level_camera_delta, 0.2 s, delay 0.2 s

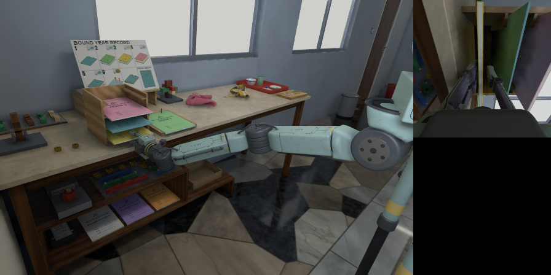R -292 485 1014, -66 0 75, 0 -100 0, 19. Base. Camera 521, 3 42 91, 100 -6 0

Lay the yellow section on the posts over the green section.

R501500501500500500481 B500500500
